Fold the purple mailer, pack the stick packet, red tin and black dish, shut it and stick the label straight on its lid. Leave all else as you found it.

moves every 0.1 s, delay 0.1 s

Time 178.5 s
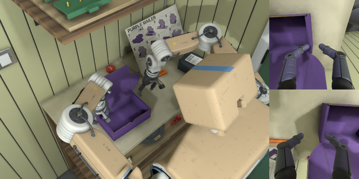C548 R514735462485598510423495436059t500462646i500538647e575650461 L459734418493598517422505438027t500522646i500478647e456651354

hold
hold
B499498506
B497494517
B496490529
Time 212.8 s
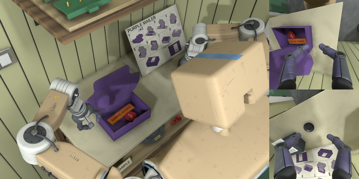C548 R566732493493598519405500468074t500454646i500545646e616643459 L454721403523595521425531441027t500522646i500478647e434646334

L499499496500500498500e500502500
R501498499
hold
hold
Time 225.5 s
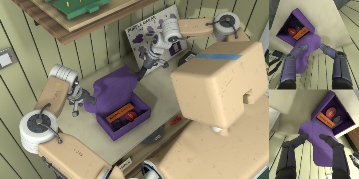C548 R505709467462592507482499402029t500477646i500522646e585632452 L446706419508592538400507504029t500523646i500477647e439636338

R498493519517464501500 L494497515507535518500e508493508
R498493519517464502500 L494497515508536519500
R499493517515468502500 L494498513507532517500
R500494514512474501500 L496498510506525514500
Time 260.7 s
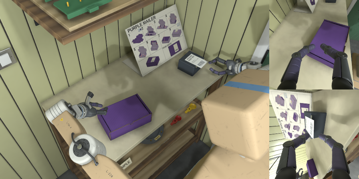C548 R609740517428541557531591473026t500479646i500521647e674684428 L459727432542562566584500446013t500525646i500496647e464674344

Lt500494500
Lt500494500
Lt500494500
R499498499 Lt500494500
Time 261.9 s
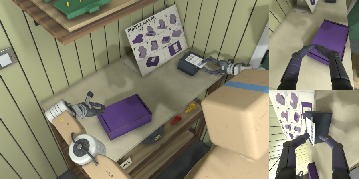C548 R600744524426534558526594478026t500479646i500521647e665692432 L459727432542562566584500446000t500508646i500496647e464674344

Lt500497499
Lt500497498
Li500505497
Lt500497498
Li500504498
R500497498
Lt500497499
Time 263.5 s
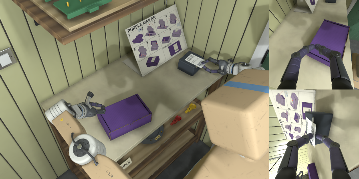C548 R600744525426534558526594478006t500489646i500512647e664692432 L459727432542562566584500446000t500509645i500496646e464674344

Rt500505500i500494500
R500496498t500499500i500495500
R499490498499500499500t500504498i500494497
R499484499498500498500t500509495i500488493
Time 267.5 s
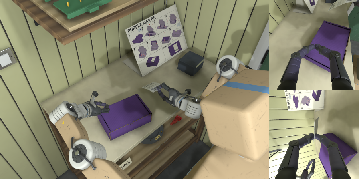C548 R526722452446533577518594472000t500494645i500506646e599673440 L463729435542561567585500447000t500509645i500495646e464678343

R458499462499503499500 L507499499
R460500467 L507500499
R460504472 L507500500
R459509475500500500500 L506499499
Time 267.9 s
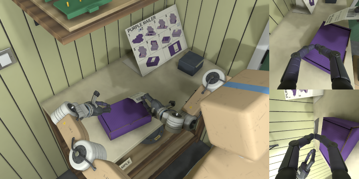C548 R507722437450534579517594471000t500494645i500506646e584683429 L465730436542561567585500447000t500509645i500495646e464679343

R463514479 L507499499
R470518483 L507499499500499500500
R481519489499498500500 L507499500
R493517495 L506499499
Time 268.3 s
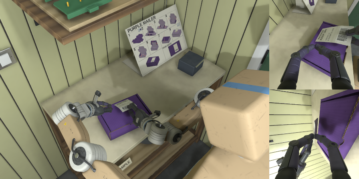C548 R492729428451535580517594470000t500494645i500506646e575697414 L466730437541561567585500448000t500509645i500495646e464680343

R501513500498499499500 L506500499
R503510500496499498500 L506500499
R503508499495499498500 L506499500
R502505499495499498500
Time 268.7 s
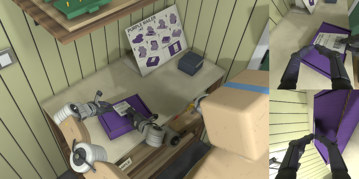C548 R491735428451539578520592466000t500494645i500506646e576702410 L467731437541561567585500448000t500509645i500495646e464681342

R502503498495500497500 L505498499
R502502498495500497500
L504499498
R502499500
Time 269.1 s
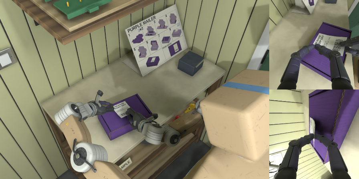C548 R491737427452547574524588460000t500494645i500506646e578705410 L468731438541561567585500448000t500509645i500495646e465682343

hold
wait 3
R503499500
R504499500 L504498497
hold
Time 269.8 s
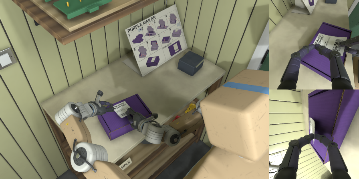C548 R491737427452547574524588460000t500494645i500506646e578706410 L468731438541561567585500448000t500509645i500495646e465682343

L504498497
hold
hold
L513506503500501500500i500504499
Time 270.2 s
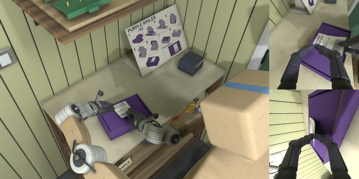C548 R492737428452547574524588460000t500494645i500506646e578706410 L469731438541561567585500448000t500509645i500495646e464682342

L522513509500502500500
L526518511
L522517509500501501500e518502514
L516516504e515502511
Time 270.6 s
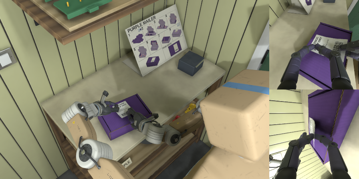C548 R492737428452547574524588460000t500494645i500506646e578706410 L475736441543561567584500446000t500509645i500496646e469683346

R501499500 L509511501e511501508
R501500500 L505510498
R501501500 L504508497
Lt500486493i500520488
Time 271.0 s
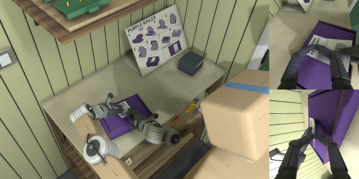C548 R492737428452547574524588460000t500494645i500506646e578706410 L479742443543561567584500445000t500509645i500496646e473684350

Lt500474485i500535474
Lt500469479i500542464
R501499501 L501506497
Lt500470480i500542465
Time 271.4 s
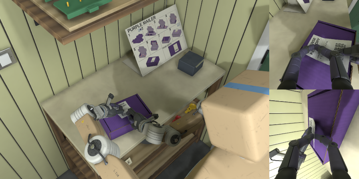C548 R492738428452547574524588460000t500494645i500506646e578706410 L479742443543560567584500445000t500507644i500497645e474684350

hold
Rt500509496i500487494
Rt500503499i500496498
Rt500499500i500501500
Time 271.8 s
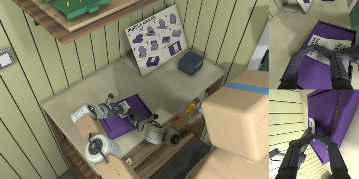C548 R492738428452547574524588460000t500494645i500506646e579706410 L479742443543560567584500445000t500506644i500497645e474684350

Rt500497500i500503500
Rt500495500i500505500
Rt500491500i500510500
Ri500511501
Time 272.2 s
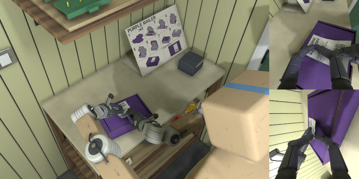C548 R492738428452547574524588460001t500491645i500508646e579706410 L479742443543560567584500445000t500506644i500497645e474684350

Ri500509501
Ri500508501
R502499498
R503500496
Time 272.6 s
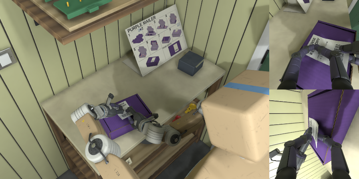C548 R492738428452547574524588460015t500483645i500515646e579706410 L479742443543560567584500445000t500506644i500497645e474684350

R505500493499500499500t500500501i500507502
R506500491
R507500488498500499500 Lt500469480
R509499485498500499500
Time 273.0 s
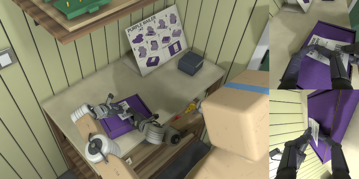C548 R492738427452547574524588459017t500483646i500517648e578706410 L479742443544560567584500445000t500507644i500497645e474684350

R511496481496500498500
R511494480495500497500i500505499
R507494484i500503498
R504496490i500500497
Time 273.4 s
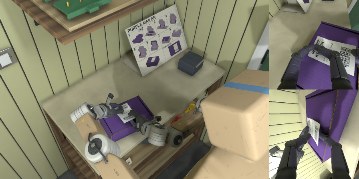C548 R495737422454552572526586455021t500483646i500521649e578705411 L479742443544560566583500445000t500507644i500497645e474684350

Ri500499497
Ri500497499
R501499500i500496500
hold
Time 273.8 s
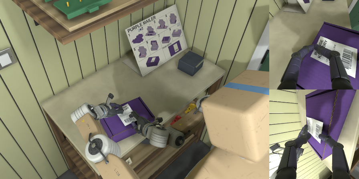C548 R496737420454553572527585454020t500483646i500520646e578704411 L479742443543560567584500445000t500506644i500496645e474684350

hold
R500499501
hold
Lt500473482i500540468
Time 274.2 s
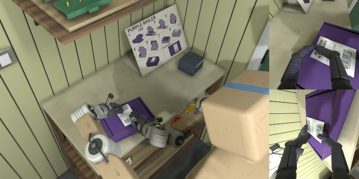C548 R496737420454553572527585454017t500483646i500517646e578704411 L479742443543560567584500445000t500506644i500496645e474684350

R501499499 Lt500479487i500533476
Lt500485491i500525484
R505497501499499500500 Lt500491495i500517491
R511493505498497499500 L503506496t500498499i500507497
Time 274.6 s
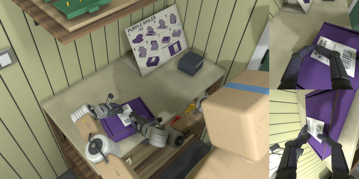C548 R496737420454553572527585454017t500483646i500517646e578704411 L479742443543560567584500445000t500506644i500497645e474684350

R518489509497496498500e514499517 L504505495t500502500i500501500
R523487511496496497500 L505505494498501501500i500501500
R526485512495496496500 L506505493t500497498i500508496
R527484512495495496500 L507505492499501500500t500484490i500525483
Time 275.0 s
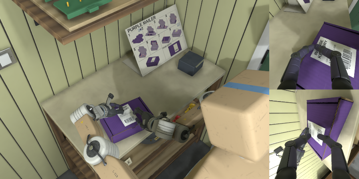C548 R502733423452558566532582452017t500483646i500517646e583703418 L479742443543561567584501445000t500509644i500495645e473684349

R529483513495495496500 L510505490t500474481i500538467
R532482514494494496500 L510505487498501500500t500480486i500532475
R532482514494494496500 L509504485t500479487i500535474
R533482515494494496500 L509504483499501500500t500509505i500491504
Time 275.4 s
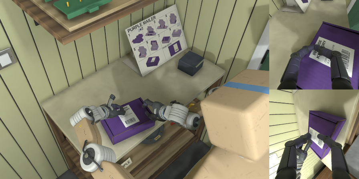C548 R514727428451566557541575448017t500483646i500517646e595706426 L481742441544561566583501444000t500506641i500496644e470690345

R530484514495495495500e520520495 L508504484t500508505
R524487512496496496500e513520490 L507504486499501500500t500506504i500493503e499513492
R517491508497497497500e507514491 L505505488t500501502
R508495503 L502506491498501500500t500498501
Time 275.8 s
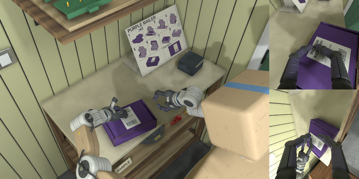C548 R526721434450573547549568446017t500483646i500517646e604713425 L484742437544560566583501444008t500512645i500488647e467697338

L501506494t500497500
Lt500496500i500502499
Lt500495500
Lt500494497i500512495
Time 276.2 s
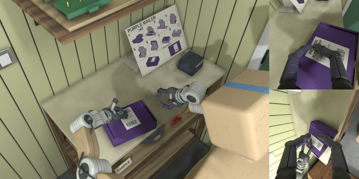C548 R528720435451574546551567446017t500483646i500517646e605714424 L485741436545560566582501443007t500509646i500486648e467697338

Lt500482489i500532483
R500499498 Lt500473481i500545468
Lt500475482i500542468
hold
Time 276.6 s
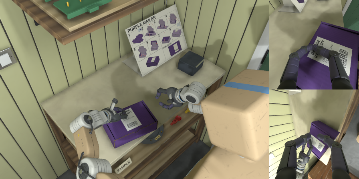C548 R528720435451574546551567446017t500483646i500517646e605714424 L484742436545560566582501443000t500502642i500492645e467697338

Lt500477484
R500499499 Lt500505503i500502500
R500499498499502501500t500494500i500506501 Lt500493496i500520490
R500502494494509505500t500482500i500518501 Lt500481487i500535476
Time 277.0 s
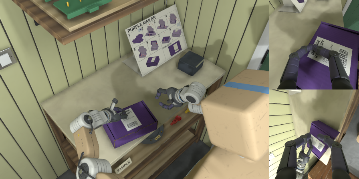C548 R528720435451574546550567446017t500483646i500517646e605714424 L484742436545560566582501443000t500503643i500491645e467697338

R500505489489516510500t500480499i500520500 Lt500475482i500541468
R499508485485524515500t500486499 Lt500476483
R499510481481530519500 Lt500477484i500541469
R499511480479532521500
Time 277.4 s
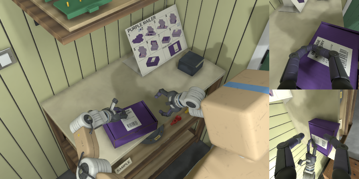C548 R527723430451574547522562425057t500463646i500536647e605713425 L484742436545561566582501443000t500501642i500492645e467697338

R499512479479532521500e496494503
R499510480479531520500e494493503
R500509480479531520500e493494502
R501509479478532521500e493495501 Lt500478484i500540469
